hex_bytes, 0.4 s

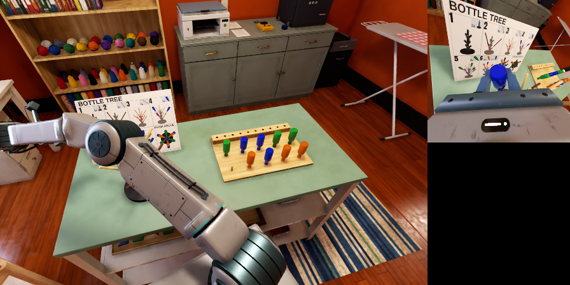R -480 518 580, 36 56 75, 86 -52 -2, 33. Base. Head -28 46. Camera 788, 0 71 70, 100 0 0

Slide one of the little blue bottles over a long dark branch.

7EB7F880D8077FD7FABA9800800800800800
